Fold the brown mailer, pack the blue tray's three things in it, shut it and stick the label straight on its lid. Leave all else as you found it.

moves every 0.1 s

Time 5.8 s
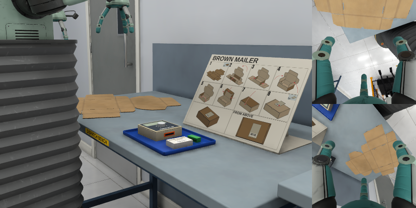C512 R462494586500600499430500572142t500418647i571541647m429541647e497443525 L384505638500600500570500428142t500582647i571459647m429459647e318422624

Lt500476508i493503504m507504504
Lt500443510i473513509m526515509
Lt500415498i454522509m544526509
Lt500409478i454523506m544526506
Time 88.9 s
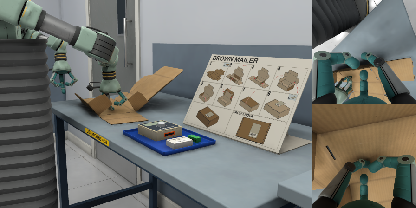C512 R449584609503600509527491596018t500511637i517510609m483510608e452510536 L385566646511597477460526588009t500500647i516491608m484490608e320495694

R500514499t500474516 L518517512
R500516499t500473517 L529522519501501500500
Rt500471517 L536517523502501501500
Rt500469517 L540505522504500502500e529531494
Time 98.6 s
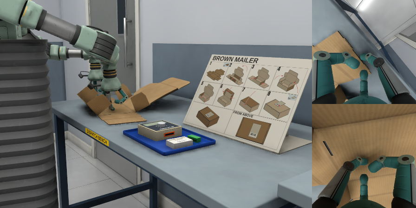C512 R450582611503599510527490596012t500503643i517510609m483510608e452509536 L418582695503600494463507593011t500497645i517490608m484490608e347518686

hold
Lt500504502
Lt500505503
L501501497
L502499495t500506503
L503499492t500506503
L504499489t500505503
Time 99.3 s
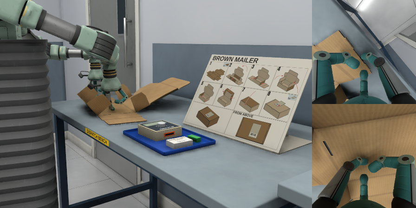C512 R450582611503599510527490596012t500503643i517510609m483510608e452509536 L418581694503600494463507593010t500501647i517490608m484490608e348518687

L505500487
L505501487
L504501490t500501501
hold
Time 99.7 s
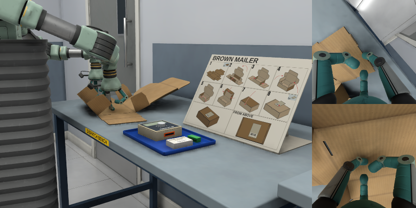C512 R450582611503599510527490596012t500503643i517510609m483510608e452509536 L419581691503600494463506593011t500503648i517490608m484490608e348518686

L502502495
Lt500498500
Lt500498499
Lt500497499
hold
L501501495t500496498
L502498494
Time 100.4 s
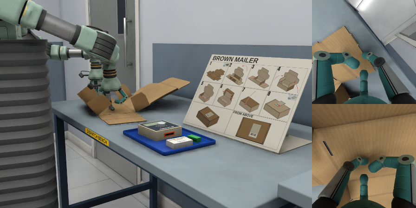C512 R450582611503599510527490596012t500503643i517510609m483510608e452509536 L419581691503600495463506593011t500503648i517490608m484490608e349518686

L502496493t500495497
L502493494t500495497
L502491494t500493496
L502489494
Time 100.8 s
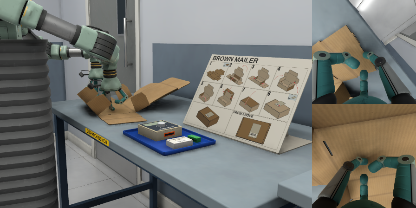C512 R450582611503600509527490596012t500503643i517510609m483510608e452509536 L420579690502600495463506593012t500505649i517490608m484490608e349517687

L502488494t500491495
L503487493t500489494
L503486492
L503486491t500487493
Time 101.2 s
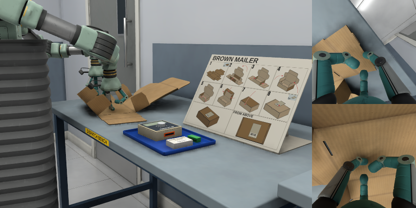C512 R450582611503600509527490596012t500503643i517510609m483510608e452509536 L420576690502600495463506593012t500505649i517490608m484490608e349516688

L504485490t500487492
L504484488t500486492
L505482486t500485491
L506481483
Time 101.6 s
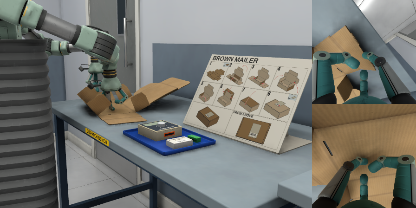C512 R450582611503600509527490596012t500503643i517510609m483510608e452509536 L420571688502600495463505593011t500503648i517490608m484490608e349513689

L508480480t500485491e508497500
L509481476
L510483473
L510487473
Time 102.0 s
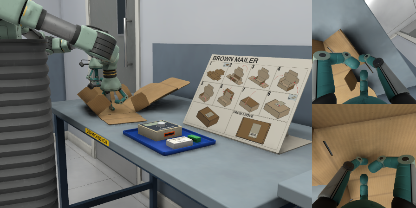C512 R450582611503599510527490596012t500503643i517510609m483510608e452509536 L423564683503600494463506593015t500491641i517490608m484490608e352511689

L507491481t500500501
Lt500509506
Lt500510506
Lt500508505
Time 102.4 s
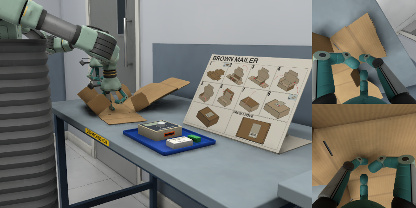C512 R450582611503599510527490596012t500503643i517510609m483510608e452509536 L424562678503600494463507593013t500494643i517490608m484490608e354511689

L501499499t500504502
hold
L501499499
hold
hold
L500499499
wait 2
L496500511498500499500
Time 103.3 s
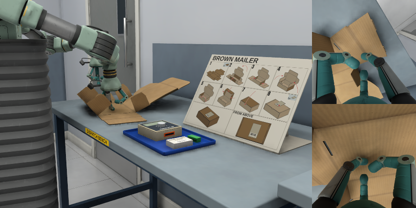C512 R450582611503599510527490596012t500503643i517510609m483510608e452509536 L424562678503600494463507593009t500500647i517490608m484490608e354511689

L491501523495500498500
L487506534493500497500
L485513537491500496500
L486524535490500496500
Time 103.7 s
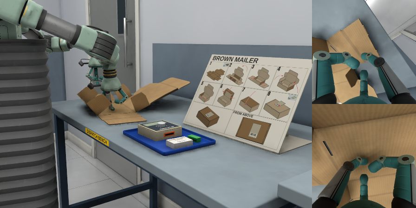C512 R450582611503599510527490596012t500503643i517510609m483510608e452509536 L422563685505599488464512592009t500500647i517490608m484490608e348510690

L487533532489499495500
L492541521490499496500
L497543509491500496500e500526487
L503532491e504524487
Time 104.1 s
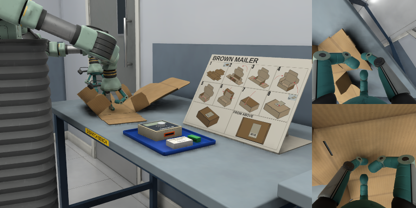C512 R450582611503599510527490596012t500503643i517510609m483510608e452509536 L418575694510596475464526590009t500500647i517490608m484490608e345515688

L509518478
L512505469
L512497468
L510488474
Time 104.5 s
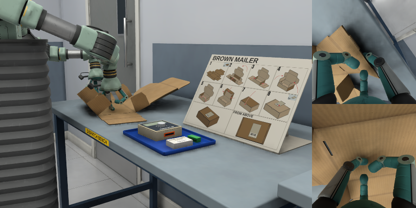C512 R450582611503599510527490596012t500503643i517510609m483510608e452509536 L421580686511596473465529589009t500500647i517490608m484490608e347520685

L507479483
L505470488
Rt500461514 L505464489
L506460485
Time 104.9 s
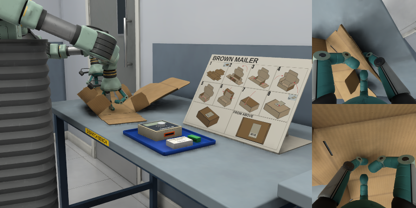C512 R450582611503599510527490596012t500503643i517510609m483510608e452509536 L423572681511596473465529589010t500501647i517490608m484490608e347517687

L508457479
R496519494 L511458472
L513460467t500498499
L515465462
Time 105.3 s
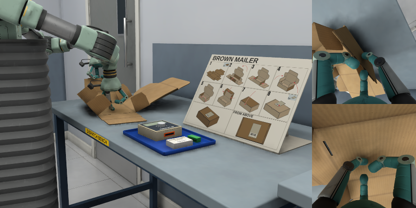C512 R450582611503599509527490596012t500503643i517510609m483510608e452509536 L426559674511596474465529589010t500502648i516490608m484490608e350511690

L517470458t500497499
L518476455t500496498e527498496
L518482453t500494497e529502493
L519488453t500492496m499501501e530506490
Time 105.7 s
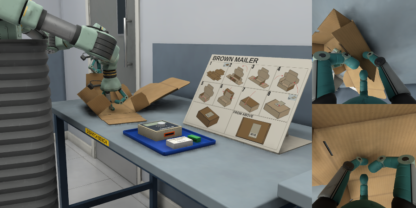C512 R450582611503599509527490596012t500503642i517510609m483510608e452509536 L431551660511596474465528589013t500505649i516489608m484490608e358509689

Rt500461515 L516494458t500491495i500502500
L506500485i500501500
L494504516
L483507541
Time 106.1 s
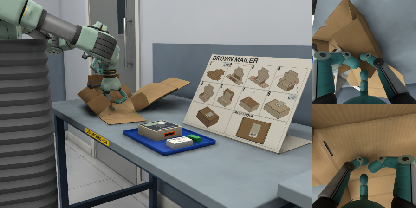C512 R450582611503599510527490596013t500504643i517510609m483510608e452509536 L435549652511596473465529589011t500497645i516491608m483491609e362510688

L478505553
L475493555t500501501e467485513
Rt500460514 L475479551t500502501e471480513
R497517495t500460514 L480469532502500501500t500503502
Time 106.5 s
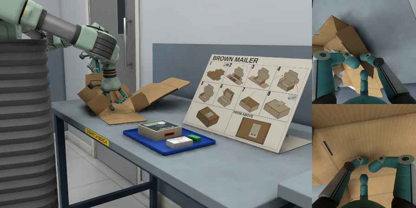C512 R450582611503599510527490596013t500504644i517510609m483510608e452509536 L427549670511596473465529589011t500497645i516491608m483491609e352506692

R497513496 L489468509504500502500
R497510497 L504476479506500503500t500502501
R497507497 L514486458507500503500
R497508496 L515494460
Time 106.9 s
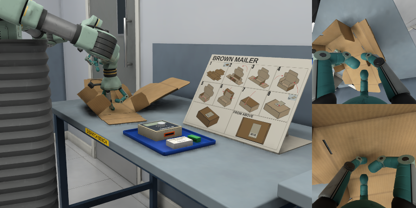C512 R451581612503600509527490596010t500500646i517510609m483510608e452508537 L426541669509597478464524590010t500500646i516491608m483491609e354501693

Rt500464511 L509496474504500501500
Rt500466510
hold
Rt500468509
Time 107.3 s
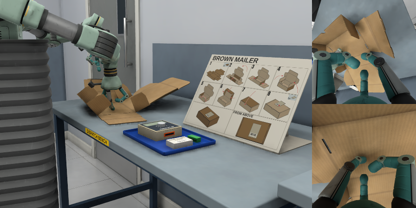C512 R451580612503600509527491596011t500499647i517510609m483510608e452508537 L428540663508598481464520591009t500500647i516491608m483491609e358501692

hold
Rt500469509
hold
Rt500472509 L500499498
Rt500473509 L499499497
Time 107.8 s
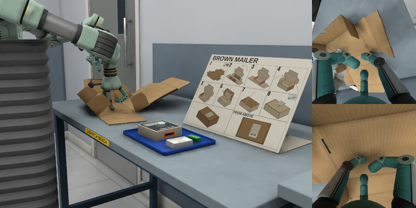C512 R451581612503600509527491596011t500498646i517510609m483510608e452508537 L428540662508598481464521591009t500500647i516491608m483491609e358501692

Rt500474509
hold
Rt500474510
L500499499
Rt500474510
Rt500475510
Rt500476510 L504503487502497501500
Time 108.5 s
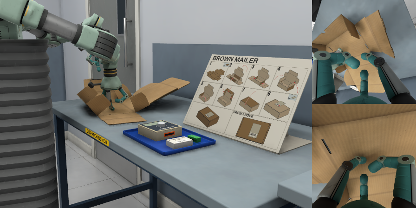C512 R450581612503600508527491596011t500499646i517510609m483510608e452508537 L428541662508598481464521591009t500500647i516491608m483491609e358501692

L513510467505493503500
Rt500477510 L521518449508489504500e546514481
L525525440510487505500e556517474
L523536444510488504500e551524470
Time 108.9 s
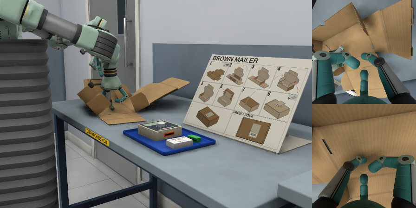C512 R450581611503600508527491596010t500500646i517510609m483510608e452508537 L433546650505599488455513588009t500500647i516491608m483491609e369504688

L518549456508491503500e535533469
L511559470505495502500e517542470
L506563482
R498508497 L503561489
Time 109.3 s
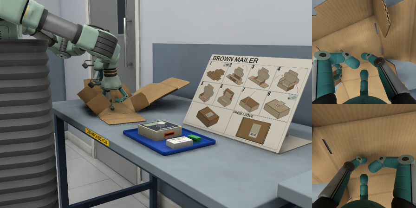C512 R450581611503600508527491596010t500500647i517510609m483510608e452508537 L438565638503600495448505585009t500500647i516491608m483491609e378515679

R498505498 L501555494
R499502500 L500545497
R500500501t500476509 L498534499
R500497502t500478507 L498523501
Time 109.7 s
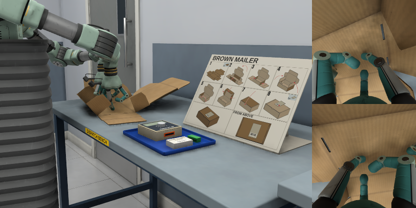C512 R451580613502600508527492596012t500497649i517510609m483510608e452507538 L438579638503600495448505585009t500500647i516491608m483491609e375525673

R500495502t500480506 L497516501
R501489499t500485504 L498512501
R502480495t500488503 L498514501t500503502
R504466487502499500500t500499500 L498514499
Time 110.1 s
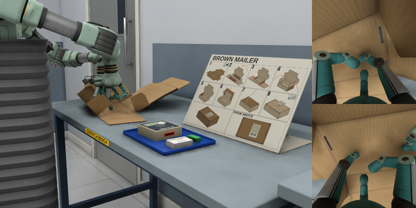C512 R451576612502600507527492596025t500477655i517510609m483510608e453505539 L437582639504600496448506585014t500493641i516491608m483491609e373527673

R506452478505497499500t500516495e520478470 L499513498
R509446471510497501500t500520493e524478451
R513445469517499506500t500518493e522486437
R518453471522502514500e515500429 Lt500513510
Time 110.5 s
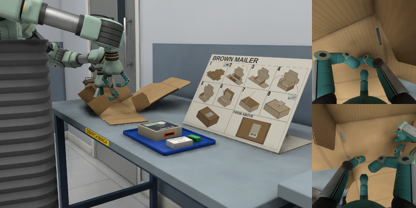C512 R454560605499598519526481595012t500498648i517510609m483510608e460499526 L438583639504600495448506585017t500489638i516491608m483491609e373528673

R523464476527505521500 Lt500514511
R527475481529508526500 Lt500516511
R530482484531509529500 Lt500517512
R531485486531510530500 Lt500521513
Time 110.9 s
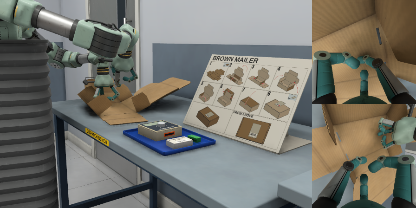C512 R461551600476584549541463583010t500500647i517510609m483510608e460505504 L438583639504600495448507585016t500489639i516491608m483491609e372528673

R531487486531511530500 Lt500522514
R531488487531511530500 Lt500525514
R531489487532511530500 Lt500527515
R530489488532511530500 Lt500529515
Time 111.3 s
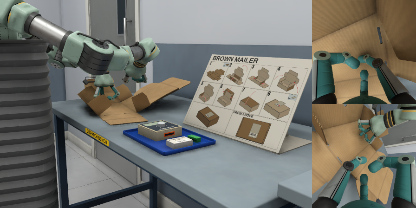C512 R470546596460551576564455563010t500500647i517510609m483510608e454516494 L438582639505600495448507585015t500491641i516491608m483491609e373527673

R529490489532511530500 Lt500527514
R528490490531511530500e476538518 Lt500529514
R528490491531511530500e474538529 Lt500529514
R522492493526509525500e477532531 Lt500530514
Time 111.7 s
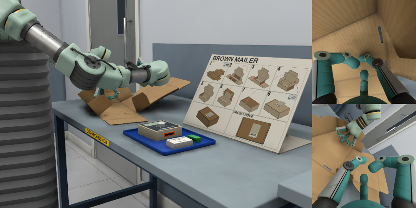C512 R480542593461509591584462540010t500500647i517510609m483510608e447528497 L438582638505600494448507585014t500492643i516491608m483491609e373527673

R513496495517506516500e485520523 Lt500531514
Re493509512
Lt500533513
R500499501 Lt500534513
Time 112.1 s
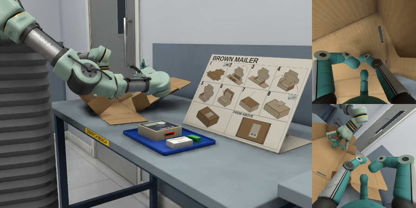C512 R482541592464495593589467533010t500500647i517510609m483510608e443533503 L438581638505600494448507585014t500493644i516491608m483491609e373527673

Lt500535513
Lt500536513
Lt500536513
hold
R500499503
Lt500535513
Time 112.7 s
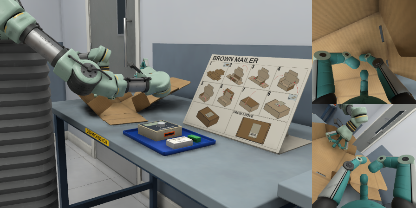C512 R482541592464495593589467533010t500500647i517510609m483510608e443533503 L439581638505600494448507585013t500495644i516491608m483491609e373527673

hold
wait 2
Rt500496502i501500504m500500504
Rt500476507i508505521m492505521
Rt500452508i529517537m472516537 Lt500534513
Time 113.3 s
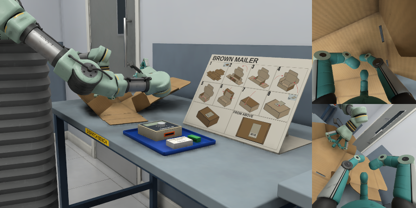C512 R483541593464495593589467533024t500487651i520511621m480512620e444533503 L439581638505600494448507585012t500495644i516491608m483491609e373527673

Rt500434501i543525534m457525534
Rt500442494i546526518m454526518
Ri530517503
Rt500483494i515509498m485509498 Lt500533512
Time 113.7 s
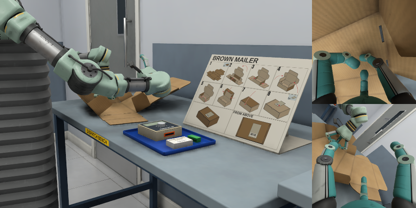C512 R482541593464495593589467533141t500422648i568539648m432539647e444533503 L439581638505600494448507585013t500495644i516491608m483491609e373527673

Rm495503499
hold
R499503511 Lt500534513
R500510528500499500500e500497539 Lt500533514
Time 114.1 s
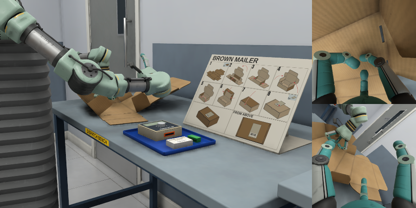C512 R483541594464495593589467533142t500418646i571541647m429541647e444533504 L439582638505600494448507585012t500496642i516491608m483491609e373527673

R497517535e498498551 Lt500532514
R492521528500499501500e493502543 Lt500532514
R487522514499499502500e490508523 Lt500534514
R485521502e488512507 Lt500534514
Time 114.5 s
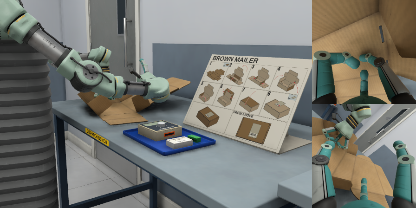C512 R481548602463494593589468534142t500418646i571541647m429541647e442533516 L439582638505600494448508585012t500495642i516491608m483491609e373527673

R485516496499500502500e488514497
R484510495499500502500
R483503495499500502500 Lt500535514
R480499495499500502500
